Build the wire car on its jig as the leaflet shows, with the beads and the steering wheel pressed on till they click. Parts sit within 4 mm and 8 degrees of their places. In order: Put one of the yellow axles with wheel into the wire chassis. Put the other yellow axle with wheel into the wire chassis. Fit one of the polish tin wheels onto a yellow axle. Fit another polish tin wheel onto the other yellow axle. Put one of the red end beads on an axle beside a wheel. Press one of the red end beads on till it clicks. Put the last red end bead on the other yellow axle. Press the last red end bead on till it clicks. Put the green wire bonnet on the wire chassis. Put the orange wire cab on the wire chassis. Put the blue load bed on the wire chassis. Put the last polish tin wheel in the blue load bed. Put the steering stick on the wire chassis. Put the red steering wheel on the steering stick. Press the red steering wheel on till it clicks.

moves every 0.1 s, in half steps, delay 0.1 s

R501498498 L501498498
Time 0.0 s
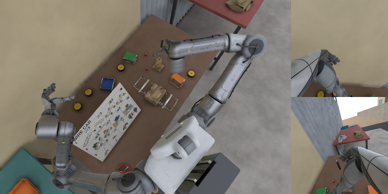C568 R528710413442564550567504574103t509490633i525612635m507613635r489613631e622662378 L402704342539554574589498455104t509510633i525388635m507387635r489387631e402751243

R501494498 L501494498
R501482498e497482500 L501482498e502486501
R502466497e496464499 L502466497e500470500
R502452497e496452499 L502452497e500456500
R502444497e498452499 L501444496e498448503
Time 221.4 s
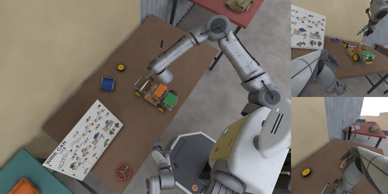C568 R513750402450584520543504590071t509492633i517610635m507547580r489543571e589662403 L534778286545564562581500441039t512487634i516411635m507453580r489457572e529735154

B504514500
B508527500
B511539499
R494498492502500499500 B514550499
B516558499
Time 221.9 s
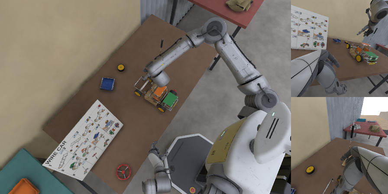C568 R506750396450584519543505590071t509492633i517610635m507547580r489543571e582662397 L527778281545565562581500441039t512487634i516411635m507453580r489457572e521735148

B517563499
B518564499
R503498500 B518563500
B517560500
B515554499
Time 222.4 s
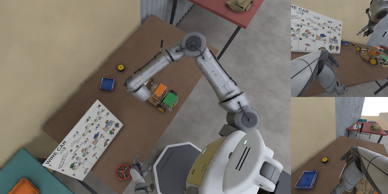C568 R477750374450584520543504590071t509492633i517610635m507547580r489543571e551662373 L498778259545564562581500441039t512487634i516411635m507453580r489457572e491735125

B512544499
B509532500
B505519500
hold
hold
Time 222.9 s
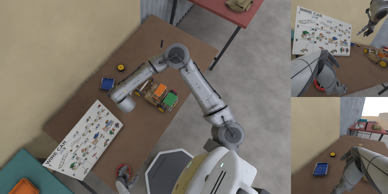C568 R463750362450584520543504590071t509492633i517610635m507547580r489543571e540662364 L484778247546564562581500441039t512487634i516411635m507453580r489457572e479735116

hold
hold
hold
hold
hold
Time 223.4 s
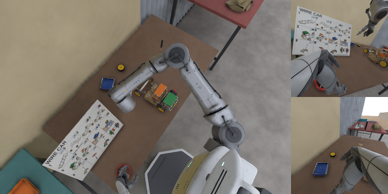C568 R464750363450584520543504590071t509492633i517610635m507547580r489543571e540662363 L484778248546564562581500441039t512487634i516411635m507453580r489457572e479735115

hold
R491518522501496502500t500499500i500501500
R477538542502492503500
R465556563501486504500
R459562573502484506500
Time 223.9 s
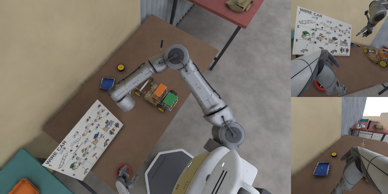C568 R461754367449584520541503591071t509491633i517610635m507547580r489543571e540665364 L485778248545564562581500441039t512487634i516411635m507453580r489457572e479735116

R459568578503484508500
R460568577503484508500
R459566578503484508500
R459564575503484508500
R465558566503486508500
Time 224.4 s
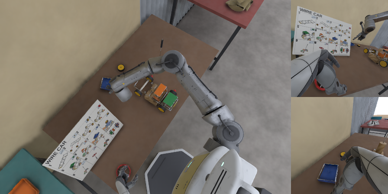C568 R450771385443581514528504596071t509491633i517610635m507547580r489543571e539679366 L484778248545564562581500441039t512487634i516411635m507453580r489457572e479735116

R473546555502488506500
R485526531
hold
R503498500
R503498500501500502500
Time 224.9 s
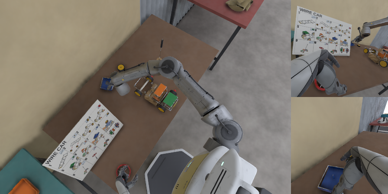C568 R443780396440579510520503598071t509491633i517610635m507547580r489543571e538689366 L484778248546564562581500441039t512487634i516411635m507453580r489457572e479735115

hold
hold
hold
hold
R494512502
R484530502
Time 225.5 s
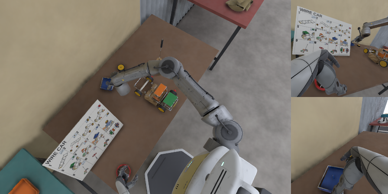C568 R443781396439579510520503598071t509491633i517610635m507547580r489543571e537690365 L484778248546564562581500441039t512487634i516411635m507453580r489457572e479735116

R480542503
R480544503
R482536503
R488526501
R496512501
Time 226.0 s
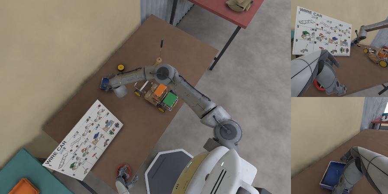C568 R437791397439579510520503598071t509491633i517610635m507547580r489543571e531700360 L484778248546564562581500441039t512487634i516411635m507453580r489457572e479735115

hold
hold
R503498500
Rt501503500i500499500
Rt501506500i500496500
hold
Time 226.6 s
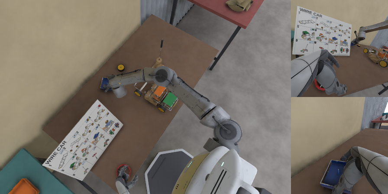C568 R437792397439579510520503598070t509492634i517609635m507547580r489543571e531701360 L484778248546564562581500441039t512487634i516411635m507453580r489457572e479735115

Rt501505500
Rt500503501i499505499
Rt500508502i500501500m500500499r500500498
Rt500511502i500495501m500500496r500500497
Rt499510501i500491502r500500497
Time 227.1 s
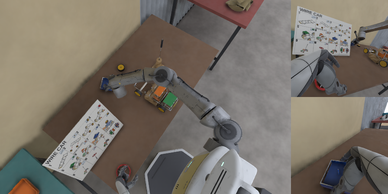C568 R437792397439579510520503598060t510499634i516605637m507547579r489543570e531701360 L484778248546564562581500441039t512487634i516411635m507453580r489457572e479735115

Rt499508501m500500497r500500497
Rt499508500m500500497r500500497
Rt499508500m500500497r500500497
Rt499509500m500500497r500501497
Rt499509501m500500497r500501497
